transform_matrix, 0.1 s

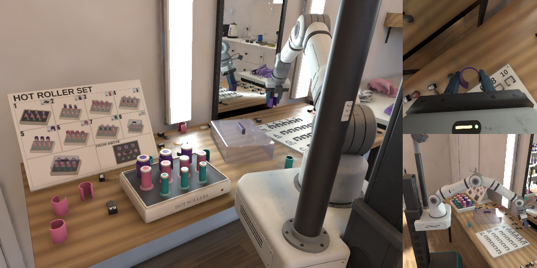R 801 -225 99, 35 -8 -93, -21 -98 0, 44. Base. Camera -446 467 533, 88 -23 -41, -24 -97 3
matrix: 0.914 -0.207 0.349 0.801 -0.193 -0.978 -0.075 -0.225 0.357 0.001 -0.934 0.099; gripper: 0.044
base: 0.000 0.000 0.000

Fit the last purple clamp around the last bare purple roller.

matrix: 0.916 -0.199 0.348 0.772 -0.185 -0.980 -0.072 -0.177 0.356 0.001 -0.935 0.112; gripper: 0.036
